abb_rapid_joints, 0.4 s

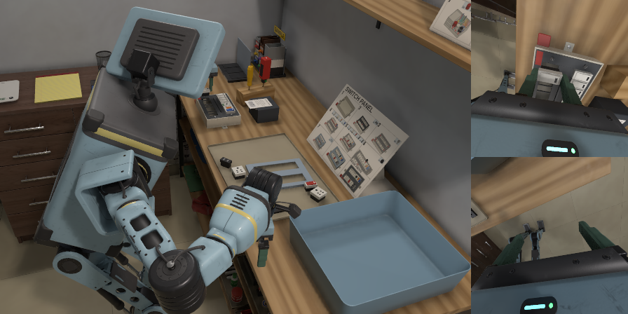R joints 132 72 -92 124 -80 97 -127, 401 -335 193, 0 0 -100, 0 -100 0, 110. L joints 94 91 -70 63 92 -87 72, 345 757 103, -1 1 -100, 99 17 -1, 44. Torso joints 397. Base. Camera 210 -1068 1027, 13 80 -59, 99 -13 4
T_ROB_R: MoveAbsJ [131.7,72.0,-92.0,124.1,-79.7,96.9,-127.3], vmax, fine, tool0;
T_ROB_R: g_MoveTo 110.0;
T_ROB_L: MoveAbsJ [93.9,91.0,-70.4,62.9,91.7,-86.8,71.7], vmax, fine, tool0;
T_ROB_L: g_MoveTo 43.9;
Set_torso [396.6];
Set_base [0.0,0.0,0.0];

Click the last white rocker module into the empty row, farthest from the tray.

T_ROB_L: MoveAbsJ [93.2,91.1,-70.9,63.3,92.3,-85.7,72.0], vmax, fine, tool0;
T_ROB_L: g_MoveTo 33.9;
Set_base [-0.1,-0.1,0.0];
